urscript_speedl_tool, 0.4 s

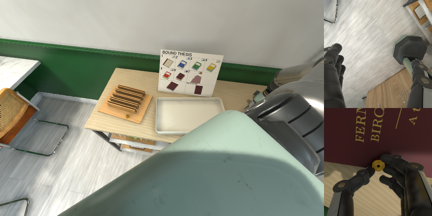R 623 723 447, 0 100 0, -75 0 -66, 14, tips 0 -15 144, 23 14 146, 0 17 146, -23 9 144. L -669 420 -87, 0 100 0, 85 0 52, 126, tips 0 76 145, 23 -74 147, 0 -74 147, -23 -74 147. Base. Head -32 58. Camera 1553, 0 85 52, 100 0 0

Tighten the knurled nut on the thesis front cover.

speedl(in_tool([0.011, -0.015, 0.000, -0.01, -0.01, 2.09]), a=5) # right
rq_move(255) # right
set_thumb([0.000, 0.000, 0.000]) # right
set_index([0.000, 0.000, 0.000]) # right
set_middle([0.000, 0.000, 0.000]) # right
set_ring([0.000, 0.000, 0.000]) # right
speedl(in_tool([0.000, 0.000, 0.000, 0.00, 0.00, 0.00]), a=5) # left
rq_move(0) # left
set_thumb([0.000, 0.000, 0.000]) # left
set_index([0.000, 0.000, 0.000]) # left
set_middle([0.000, 0.000, 0.000]) # left
set_ring([0.000, 0.000, 0.000]) # left
set_base([0.000, 0.000, 0.000])
set_head([0.00, 0.00])
